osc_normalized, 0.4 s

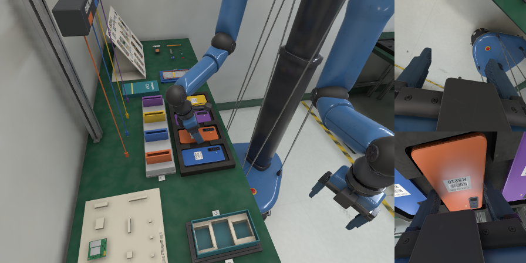R 393 -51 41, -34 17 -93, -43 -90 -1, 76. L 346 460 182, 0 0 -100, 0 -100 0, 94. Base. Camera 778 426 713, -42 -53 -73, -80 60 3

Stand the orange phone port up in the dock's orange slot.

[0.043, 0.010, 0.229, 0.119, -0.324, 0.266, -0.28, 0.000, 0.000, 0.000, 0.000, 0.000, 0.000, -1.00, 0.000, 0.000, 0.000]
